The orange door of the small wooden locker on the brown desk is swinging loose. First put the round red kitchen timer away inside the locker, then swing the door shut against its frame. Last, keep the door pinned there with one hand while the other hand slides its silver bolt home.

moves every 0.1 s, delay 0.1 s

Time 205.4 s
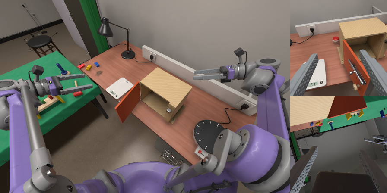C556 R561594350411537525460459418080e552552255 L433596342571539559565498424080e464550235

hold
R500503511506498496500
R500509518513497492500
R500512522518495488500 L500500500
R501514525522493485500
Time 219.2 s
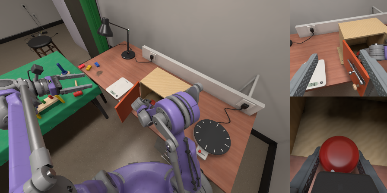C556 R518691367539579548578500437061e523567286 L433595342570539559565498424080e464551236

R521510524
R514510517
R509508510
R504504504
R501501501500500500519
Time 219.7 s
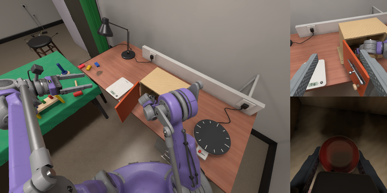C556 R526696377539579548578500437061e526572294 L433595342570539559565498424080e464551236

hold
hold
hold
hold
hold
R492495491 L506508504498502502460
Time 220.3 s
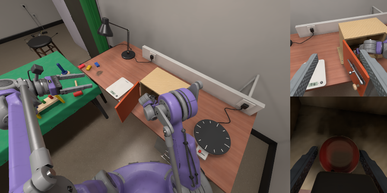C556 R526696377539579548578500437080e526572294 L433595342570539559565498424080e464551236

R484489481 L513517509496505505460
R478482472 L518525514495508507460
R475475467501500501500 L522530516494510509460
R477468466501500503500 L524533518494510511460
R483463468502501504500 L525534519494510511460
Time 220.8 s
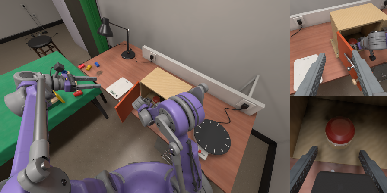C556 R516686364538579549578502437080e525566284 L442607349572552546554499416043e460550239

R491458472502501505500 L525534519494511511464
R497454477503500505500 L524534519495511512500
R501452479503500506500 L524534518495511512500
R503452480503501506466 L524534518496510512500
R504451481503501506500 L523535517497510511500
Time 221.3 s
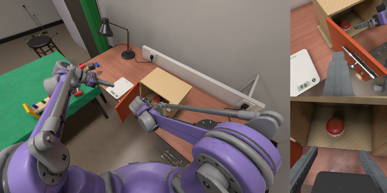C556 R513661350530580552576512437080e539552257 L456626359566571525536499407000e454552251

R503452481502501506500 L521535515497509510500
R503455483502501505500 L517533509498506508500
R503460485502500505500 L514530504499504505500
R502468488502500504500 L510525500
R501477492502500503500 L506518498
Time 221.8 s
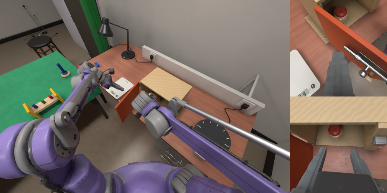C556 R515637340522581554574522436046e558552231 L466644365558581514524500403000e452555263

R500488496 L502510498
hold
R500499501
hold
L502500499
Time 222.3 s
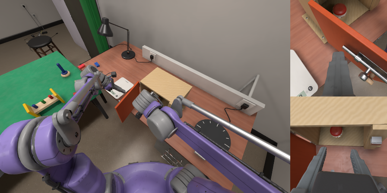C556 R515633338521581555573524436046e563553225 L467648364557581514524500403000e452556264

L509500493
L518500486
L526499482
L531499482
L534499485
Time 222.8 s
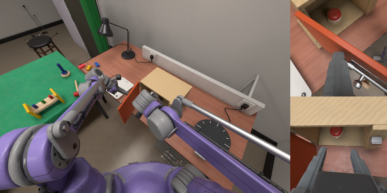C556 R515633339521581555573524436046e563553225 L476648358557581514524500403000e455554259

L535500489
L534500494
L533500498
L530500501
L527500504
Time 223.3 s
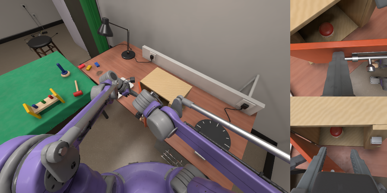C556 R515633338521581555573524436046e562553225 L494648354557581514524500403000e457553254

L522500506
L519500507500500500500
L515500506
L511500505
L507500504
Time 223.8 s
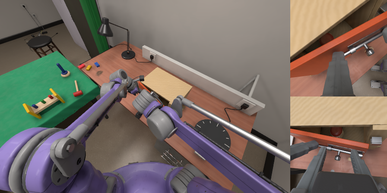C556 R515633338521581555573524436046e562553225 L505648357557581514524500403000e459553257

L505499503
hold
L501500501
hold
hold
R500506501 L501500501
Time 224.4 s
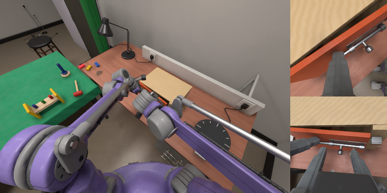C556 R515633338521581555573524436046e562553225 L507648359557581514524500403000e459554258

R501512502
R501517503 L502500502
R501519503
R501520504 L501500502
R501521505 L501500502
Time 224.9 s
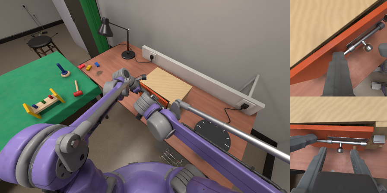C556 R515641340521581555573524436046e559552230 L508648359557581514524500403000e460554259

R501521506
R502520507 L501500501
R503519507 L501500501
R502517507 L502500502
R502513507
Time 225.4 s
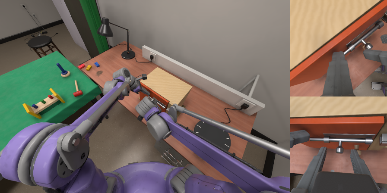C556 R516651343521581555573524436046e553551236 L508648360557581514524500403000e460554259

R502510506 L502500502
R502508504
R502506503 L502500503
R501503502
hold
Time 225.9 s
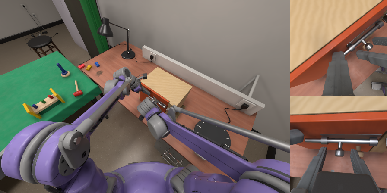C556 R517656346521581555573524436046e550550242 L509648361557581513524500403000e460554260

L502500502
R501500501500500500467
hold
hold
hold
hold
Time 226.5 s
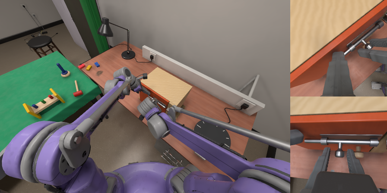C556 R517656346521581555573524436024e550550242 L509648361557581513524499403000e460554261

R499500501500500500500
hold
hold
R503500497500500500494
R508500493
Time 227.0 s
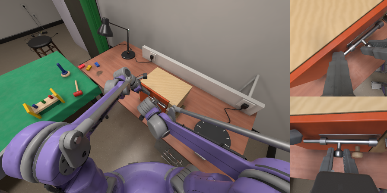C556 R518656346522581555573524436017e549550242 L509648361557581513524499403000e460554260

R511500490
R511500490
R510500491
R508500493
R507500494
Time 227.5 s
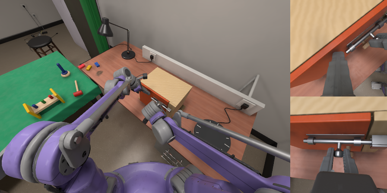C556 R523656341521581555573524436017e553551236 L509648361557581513524499403000e460554260

R505500496
hold
R501500499
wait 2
R501500500500500500533 L497497499
R500500500 L492493497
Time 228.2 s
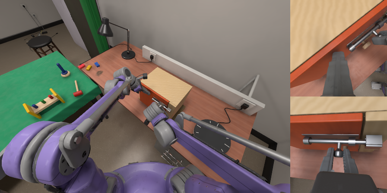C556 R525656340521581555573524436017e554551233 L509648361557581513524499403000e460554260

L486488495
R499498499 L482485493500500500540
R498490493 L481483494500500500540
R499481485500500500530 L482483496500500500540
R501476479 L485485497500500500540
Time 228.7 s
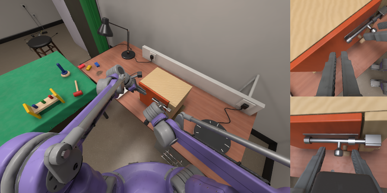C556 R524655339521581555573524436050e556551231 L501641358557581514524500403016e458553254

R503475478 L488487498500500500540
R504479481 L490489500500500500535
R503485486 L492492500
R502492493 L496496500
hold
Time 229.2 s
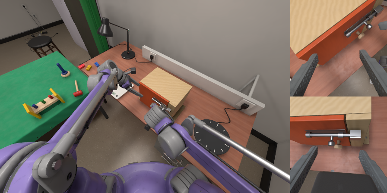C556 R525643328521581555573524436080e568557215 L494634357557581514524500403080e458552250

hold
hold
hold
hold
hold
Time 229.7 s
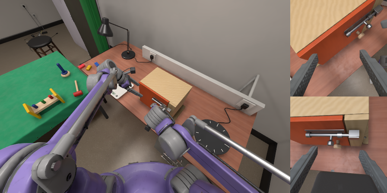C556 R526642328521581555573524436080e569558214 L494634357557581514524500403080e458552250

hold
hold
hold
hold
hold
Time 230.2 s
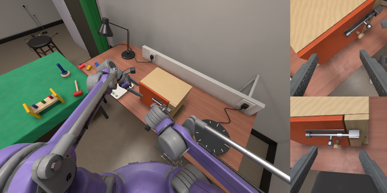C556 R526642328521581555573524436080e569558214 L494634357557581514524500403080e458552250

done
